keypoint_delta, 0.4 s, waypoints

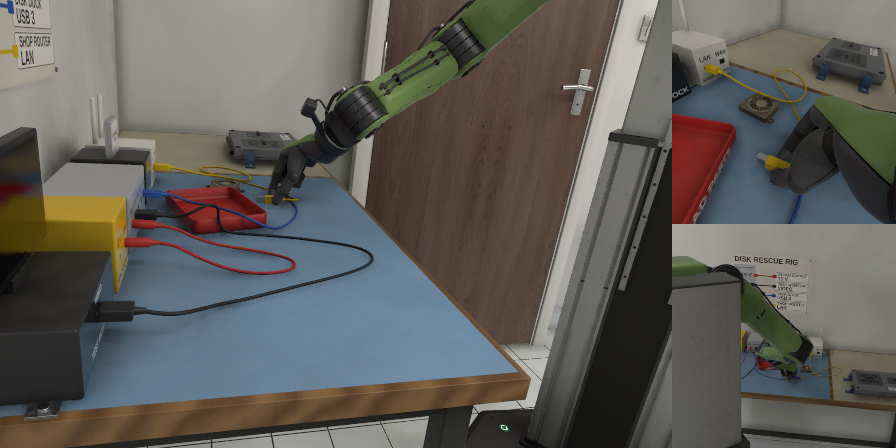R -87 253 865, -41 89 -18, -41 0 91, 5, tips 15 32 125, 16 60 126, 6 44 74, -10 40 66. Base. Camera 268, 3 33 95, 100 -10 0

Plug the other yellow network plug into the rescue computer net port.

R499500500500500504504500496t499506500i500495500m500500500r500500499 B500500500
